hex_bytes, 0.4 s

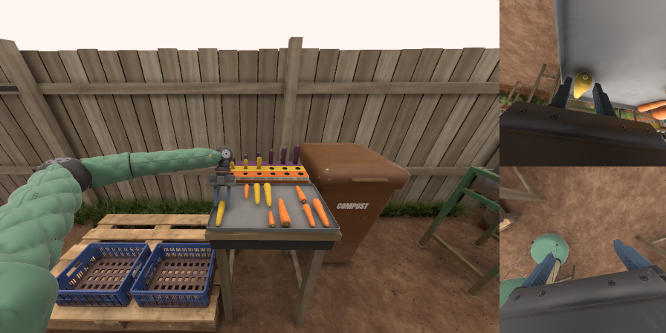R 668 204 140, 0 100 0, 98 0 -21, 110. L -120 468 560, -1 81 -58, 100 0 -1, 40. Base. Head 12 27. Camera 499, 0 46 89, 100 0 0

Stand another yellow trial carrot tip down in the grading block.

7FC8007FE80080080000081C7FE82F800800800AE4800800800800800
